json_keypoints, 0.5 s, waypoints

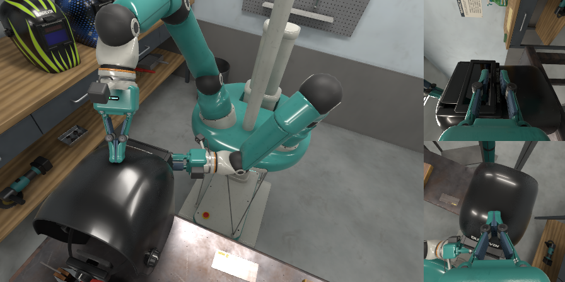R 608 -180 308, 54 21 -81, 42 -90 5, 0. L 480 -177 132, 43 -90 0, 0 0 -100, 24. Camera 826 69 687, -65 -19 -74, -37 92 10
{"right": {"points": [542.8, -205.7, 405.6, 603.9, -171.2, 307.8, 612.4, -189.3, 308.8]}, "left": {"points": [428.3, -68.1, 131.7, 479.7, -176.5, 109.8, 479.6, -176.6, 153.3]}}

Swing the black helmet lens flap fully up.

{"right": {"points": [543.9, -205.5, 399.7, 604.5, -171.2, 301.5, 613.0, -189.3, 302.4]}, "left": {"points": [428.6, -69.0, 131.9, 480.9, -177.0, 121.8, 480.9, -177.0, 141.8]}}
